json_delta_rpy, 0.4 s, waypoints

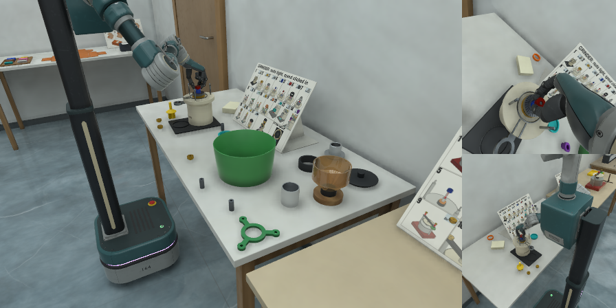R 411 -43 928, -1 -1 -100, 100 7 -1, 12, tips 16 34 124, 23 57 124, 8 66 126, -10 43 56, -22 42 51. Base. Camera -43 -1395 1333, 36 80 -48, 90 -43 -4

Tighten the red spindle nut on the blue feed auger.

{"arm": {"position": {"x": 1.2, "y": -4.3, "z": 0.8}, "rotation": {"roll": -0.5, "pitch": 0.1, "yaw": -0.1}, "grip": 0.16, "thumb": {"thumb_x": 0.0, "thumb_y": -2.2, "thumb_z": 0.1}, "index": {"index_x": 0.5, "index_y": 2.4, "index_z": 0.1}, "middle": {"middle_x": -0.1, "middle_y": 1.2, "middle_z": 0.1}, "ring": {"ring_x": -0.4, "ring_y": -0.4, "ring_z": -0.1}, "little": {"little_x": 0.6, "little_y": -0.7, "little_z": 0.7}}, "base": {"forward": -0.1, "left": -0.2, "turn_left": 0.0}}
